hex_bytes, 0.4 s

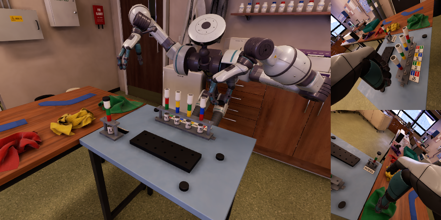R -187 223 1037, 0 100 0, -59 0 -81, 119, tips 21 -14 152, 30 130 154, 6 130 155. L 249 311 736, 0 100 0, 99 0 16, 25, tips 21 -33 153, 34 -77 155, 9 -80 154. Camera 1374, 0 45 90, 100 -1 0

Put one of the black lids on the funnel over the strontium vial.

8008008008008008000008008008008008008008008008009EB5D7570800800800E96800800800800800800800800800
